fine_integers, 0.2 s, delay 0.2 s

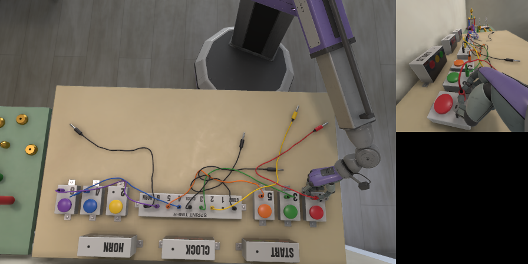R 686 408 60, 65 22 -73, 24 -97 -8, 0, tips 18 36 104, 19 59 104, 7 32 70, -8 28 64, -17 31 56. Base. Camera 850 41 1120, -21 -9 -97, -38 92 0
68647,40781,5972,-27641,-2861,-10681,0,1849,3608,10429,1880,5856,10391,699,3204,6962,-813,2835,6351,-1708,3056,5577,0,0,0

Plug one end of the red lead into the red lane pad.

68663,40814,4267,-27651,-2862,-10641,6,2135,6251,7935,2520,3370,8341,699,3211,6988,-853,2845,6242,-1648,3064,5615,7,-1,-2
